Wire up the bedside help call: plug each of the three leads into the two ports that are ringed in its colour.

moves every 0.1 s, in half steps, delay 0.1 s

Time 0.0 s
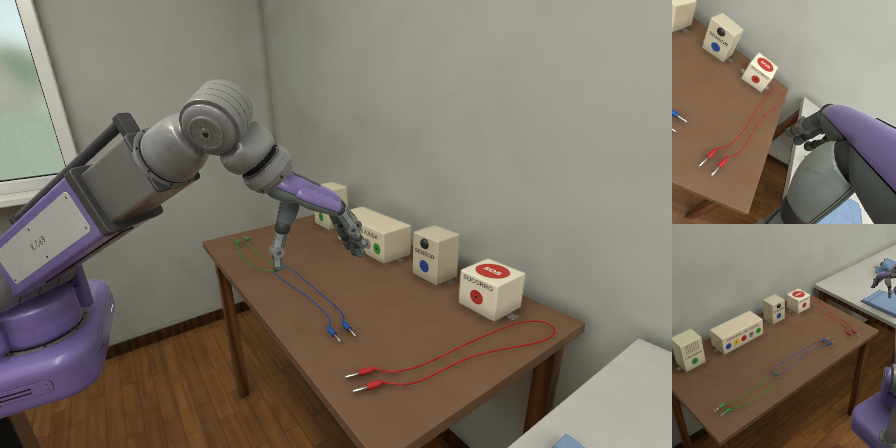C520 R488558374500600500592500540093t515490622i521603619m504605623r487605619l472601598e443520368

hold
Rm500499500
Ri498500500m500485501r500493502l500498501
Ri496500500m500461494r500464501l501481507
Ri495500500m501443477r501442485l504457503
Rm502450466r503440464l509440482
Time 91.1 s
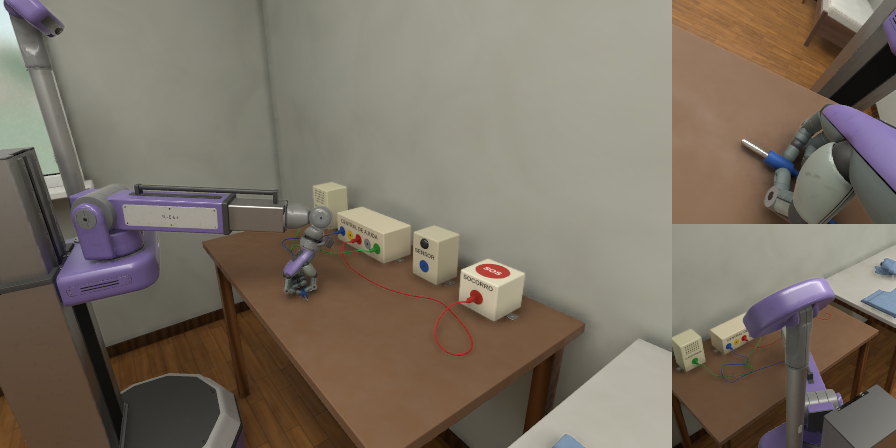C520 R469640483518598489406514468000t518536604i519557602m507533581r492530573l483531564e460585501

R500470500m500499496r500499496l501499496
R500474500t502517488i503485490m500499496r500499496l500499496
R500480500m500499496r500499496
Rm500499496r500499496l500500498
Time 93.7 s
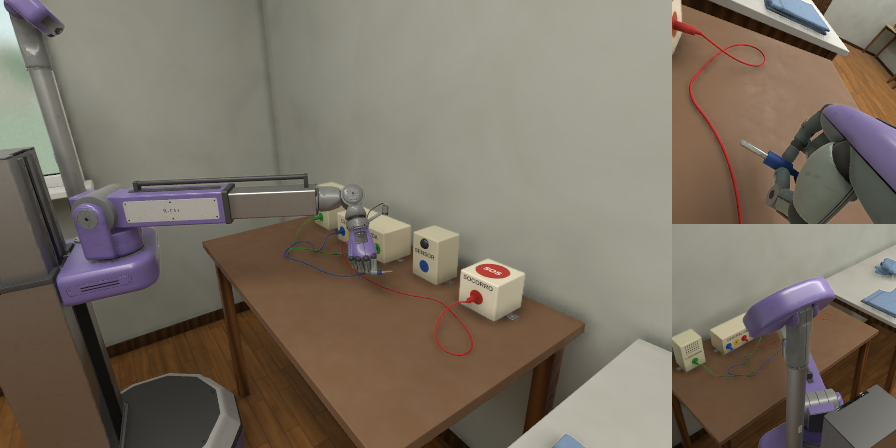C520 R523627481516599505509504400000t518536605i519557603m507532569r492528564l483531556e485577505

R566514503497452496500
R556514507497460496500
R542510508499468496500
R529508511499478496500
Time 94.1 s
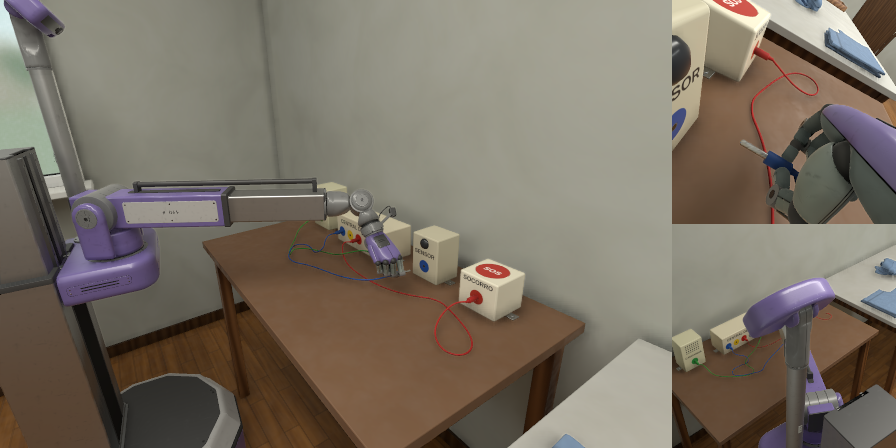C520 R536630482515599508539501408000t518537605i519558604m507532570r492528564l483531556e490579502

R518506507500486498500
R509502504502492498500
hold
R498498500
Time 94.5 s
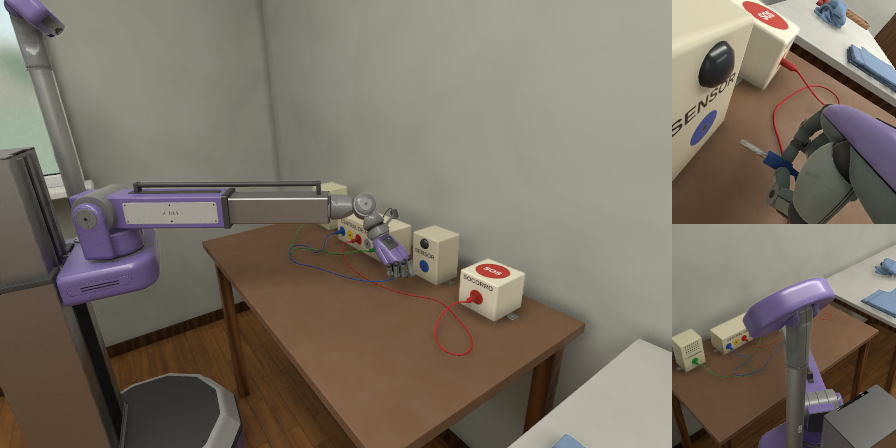C520 R540631483515598509548501412000t518537605i519558604m507532570r492528564l483531556e491581501

hold
hold
hold
R505496503
R510496508498500500500
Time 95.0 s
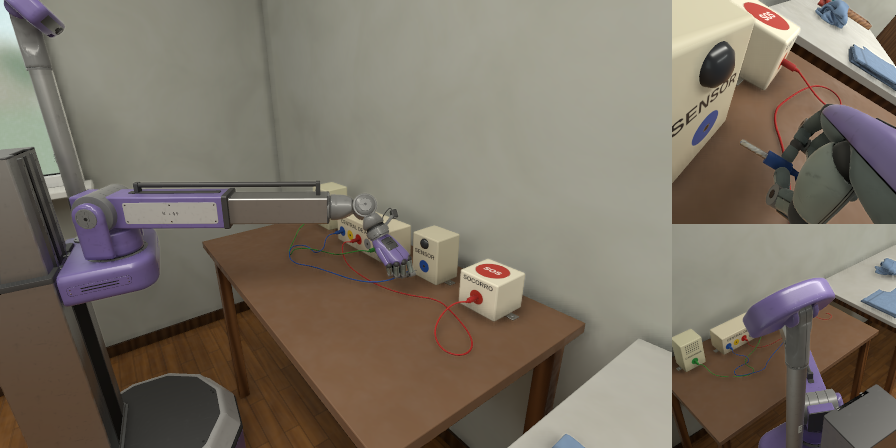C520 R540631483515598510548501412000t518537605i519558604m507532570r492528564l483531556e491581501

R517496513498498502500
R520498516496498503500
R520498518
R518498517498498502500
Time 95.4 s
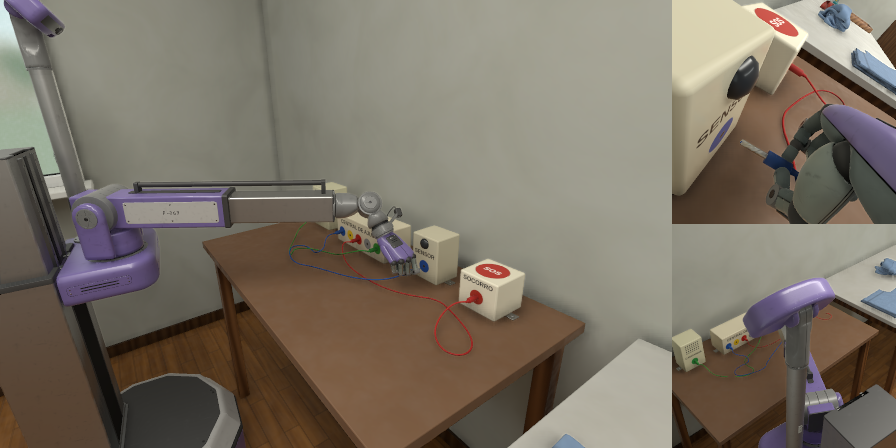C520 R544631486514599508549500413000t518537605i519558604m507532570r492528564l483531556e495581505

R515496511
R512496508500500500500
R509498506
R511498506
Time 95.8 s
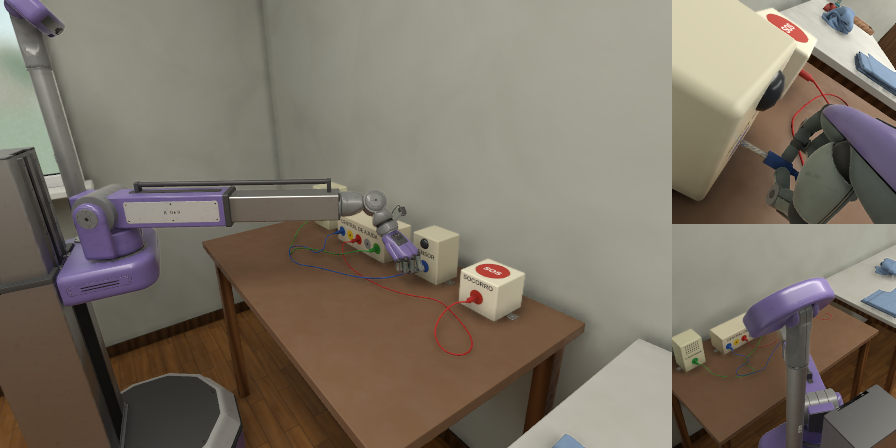C520 R547631488513599508549500413000t518537605i519558604m507532570r492528564l483531556e499580506

R512498508
R514498509t502518485i503485491
R513498512
R515500515
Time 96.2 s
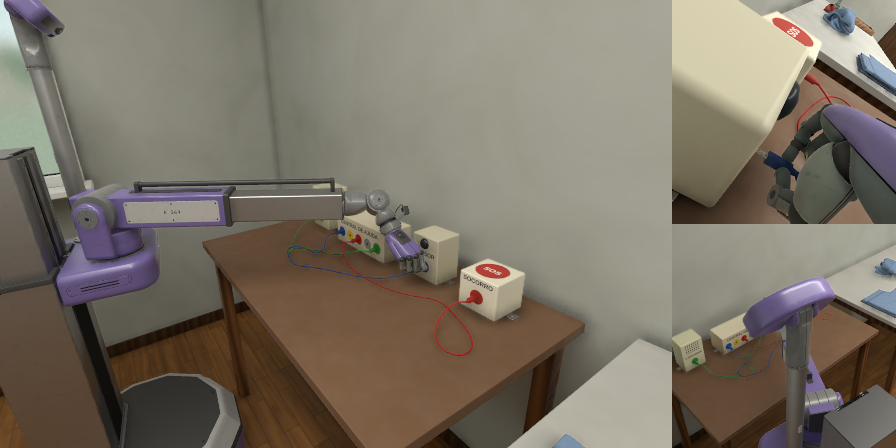C520 R550631490513599508549500413000t517537605i519558604m507532570r492528564l483531556e501580508

R518500517
R517500515
R519498514
R520500516t504516488i504483487
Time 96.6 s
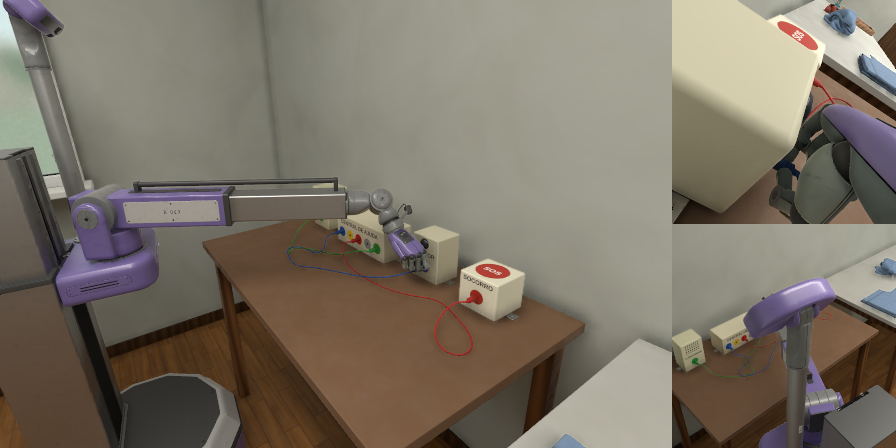C520 R552631491513599508548500413000t515537604i519558604m507532570r492528564l483531556e504581509

R520500518
R515502513
R510500510
hold
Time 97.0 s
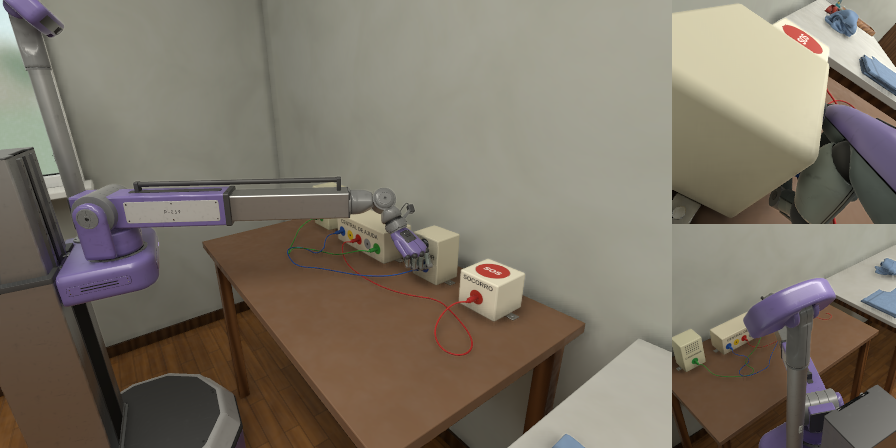C520 R554631493514599508548500412000t515537604i519558604m507532570r492528564l483531556e505581510

hold
R503500505
R498500502
R496500501
R494500501
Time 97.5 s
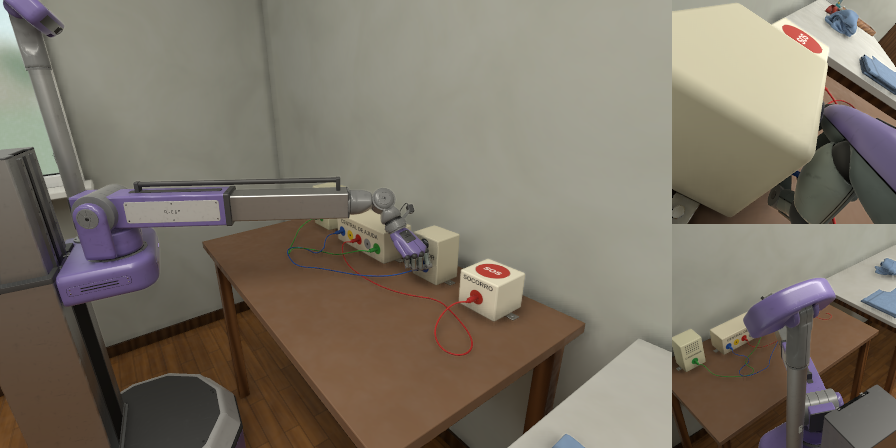C520 R553631492514599508549500413000t517537604i519558604m507532570r492528564l483531556e505580510

R494500501
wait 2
R498500502t501509495i502491495r500500499
R499500504t499500500i500501500r500500501
Rt500499500r499500500
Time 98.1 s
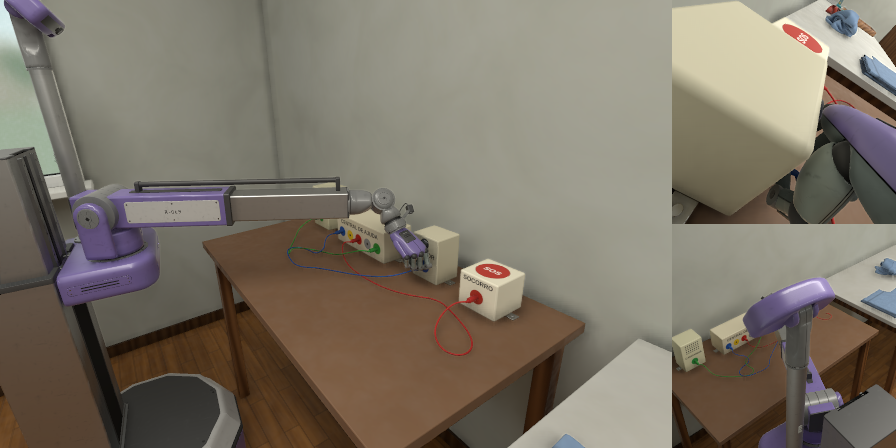C520 R553631492513599508549500413000t518536605i520558604m507532570r492528564l483531556e504580510

R498500502r500500499
Rt501499500i500499500r500500499
R498498500t501498500i499500500
R496488499t500494500i499504501m500500501r500500501
R489474496t500497499i500502500m500500504r500500503l500500502
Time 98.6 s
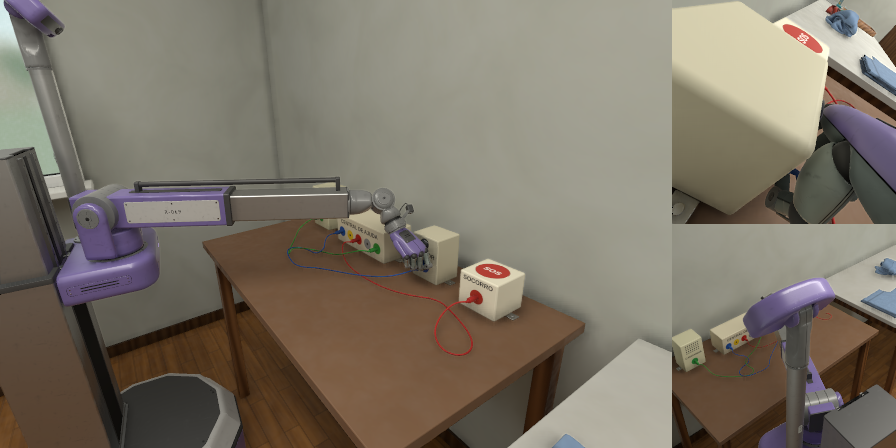C520 R553631493513599508549500413000t518534605i518561604m507532570r492528564l483531557e504580510

R474452491t500496500i500504501m500500506r499501505
R460434486t500495501i499506501m500501505r499501505l500500508
R445426480t499492501i498509501m500502510r499502508l500501507
R434432477t499491502i498510500m499503510r500501504
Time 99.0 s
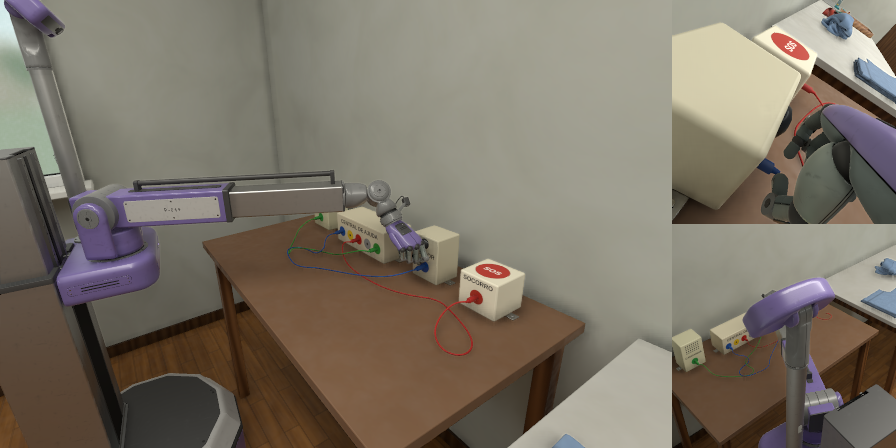C520 R548621491513599508549500413008t518528605i518567605m507533576r492529570l483531562e497570508

R425442474t499491502i499510500m499503508r500501503
R423454473t499492501i499508501m500501503r500501503l500501502
R432466475m500501503l500501502
R447478480t499498500r500501503l500501505
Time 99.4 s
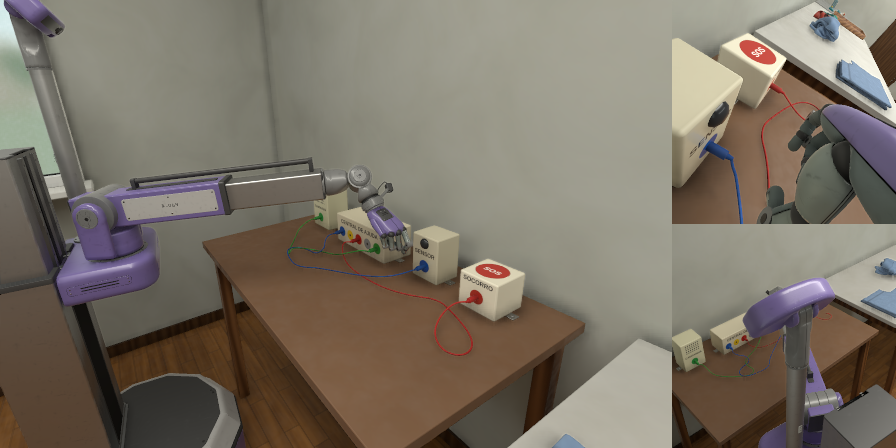C520 R533610486514599508549500413026t516517607i516579606m506536585r492531576l482532566e482562504

R469486488
R482492493
hold
Rl500500501
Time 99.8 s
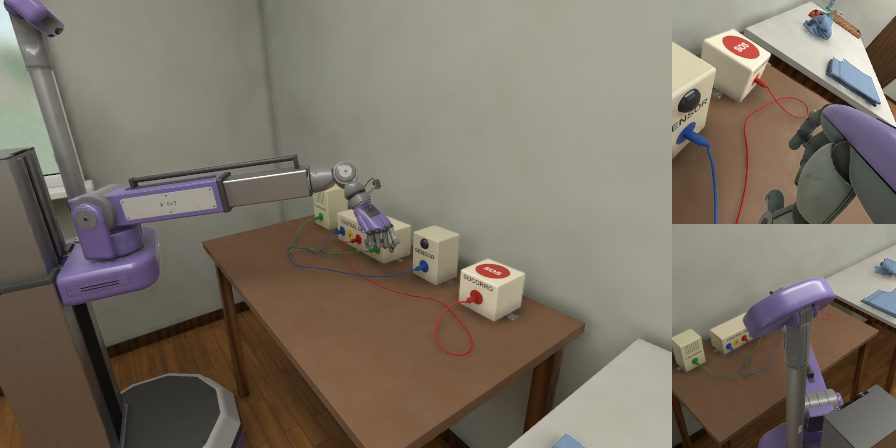C520 R527608484513599508549500413027t516516607i516580607m506536587r492532578l482533570e478561502

hold
hold
hold
hold
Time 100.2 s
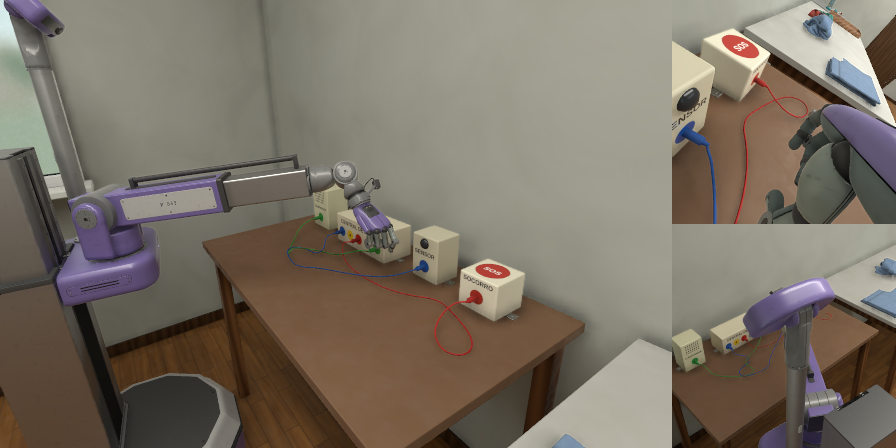C520 R527608484513599508549500413027t516516607i516580607m506536587r492532578l482532570e478561502

R498498500
hold
hold
hold
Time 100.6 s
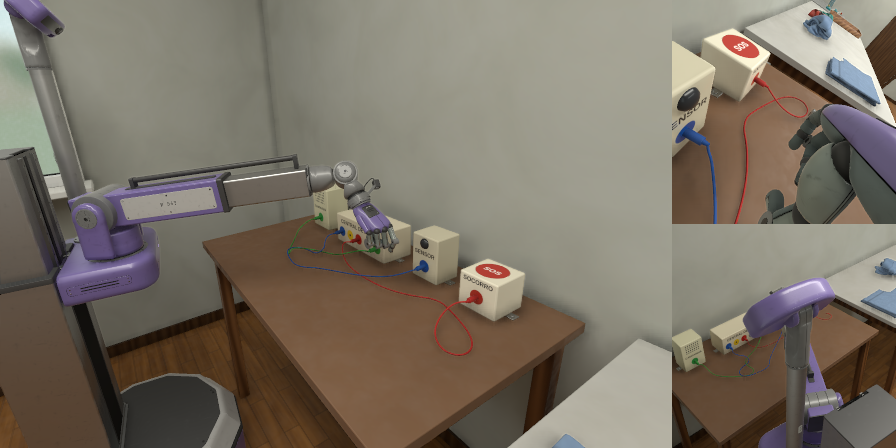C520 R527608484513599508549500413027t516516607i516580607m506536587r492532578l482532570e478561502

done
